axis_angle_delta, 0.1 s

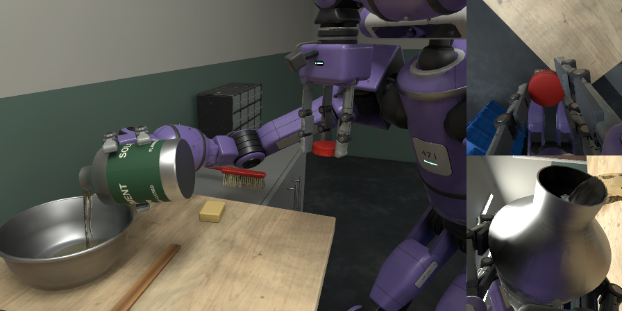R 745 -40 194, 13 99 6, -12 8 -99, 101. L 421 51 238, 0 0 -100, 23 -97 0, 40. Camera 815 529 411, -38 -87 -31, -91 40 -1

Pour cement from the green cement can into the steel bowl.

right position: -0.1 0.0 0.1; gripper: 9.1
left position: 0.0 0.0 0.0; gripper: 3.1
